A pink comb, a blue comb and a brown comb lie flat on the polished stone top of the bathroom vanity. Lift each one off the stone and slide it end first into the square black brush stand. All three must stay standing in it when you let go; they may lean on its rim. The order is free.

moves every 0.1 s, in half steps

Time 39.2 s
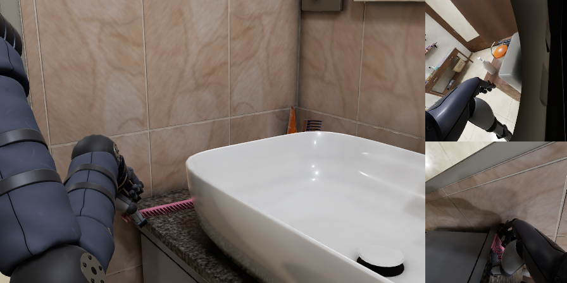C516 R462599471549583527451500587020t517522607i517571608m506544574r490540566l479539560e460567360 L424521542500600500478500402096t515512623i521394624m504394625r487393622l472396602e339484505

Rt500498500i500499500
Rt500502499i501497499m500500498r500500498l500500498
Rt500506498i501494497m500500497r500500497l501500497
Rt500508498i501493497m500500497
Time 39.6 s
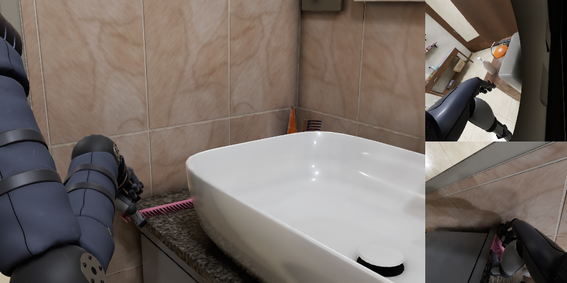C516 R462599471549583527451500587019t516522606i517569607m506544572r490540564l479539558e460567360 L424521542500600500478500402096t515512623i521394624m504394625r487393622l472396602e339484505

Rt501510497i501491497m500500497r500500497l501501497
Rm500500497r500500497
Rm500500497l500500498
R500492500i502490497m500500497r500500497l500500498
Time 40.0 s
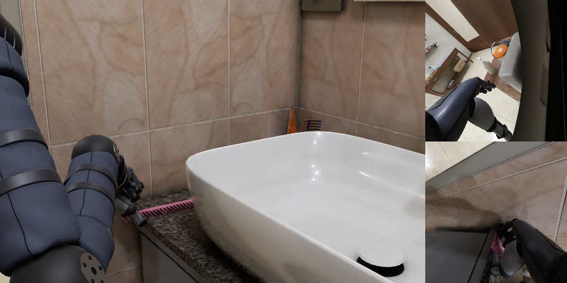C516 R462599471549583527451500587019t517523606i517570607m506544568r490540561l479540555e460567360 L424521542500600500478500402096t515512623i521394624m504394625r487393622l472396602e339484505

R500484500m500500497l500500498
R500476500
R501472502m500500497r500501498l500501498
R509466505505504506500
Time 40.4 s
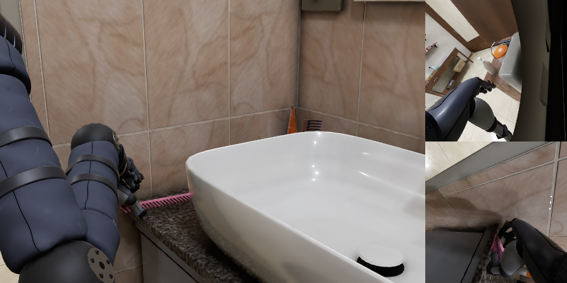C516 R462593471549583528451500587019t517523606i518570608m506544565r490541558l479540552e462567361 L424521542500600500478500402096t515512623i521394624m504394625r487393622l472396602e338484505

R520458512509508514500
R536454525515514521500m500501498r499501499l500501499
R549450534522520526500
R559446539526524531500
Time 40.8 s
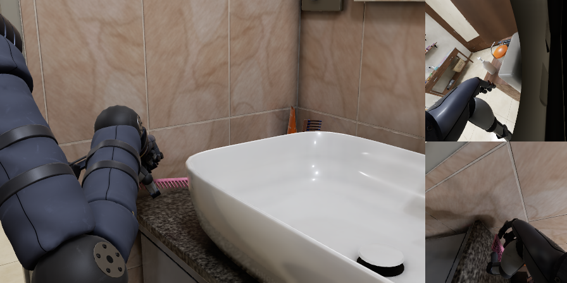C516 R470583477538586534464480591019t517523606i518570608m506545562r490542557l478542551e465566363 L424521542500600500478500402096t515512623i521394624m504394625r487393622l472396602e338484505

R561442542527526532500r500501499
R561440545528530534500
R561440545527532532500
R560442544526532531500
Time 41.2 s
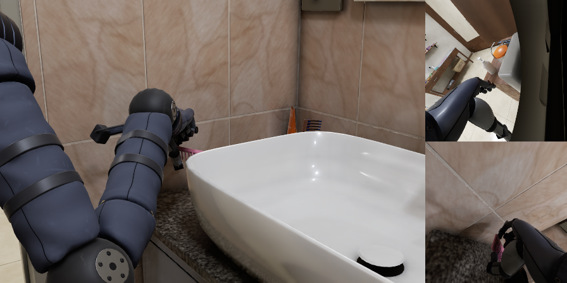C516 R484570487525586544493456590019t517523606i518570608m506545562r490542556l478542551e465571371 L424521542500600500478500402096t515512623i521394624m504394625r487393622l472396602e338484505

R558442545526534531500
R558444545524536529500
R557444543524536529500
R556446542523538528500e481532596
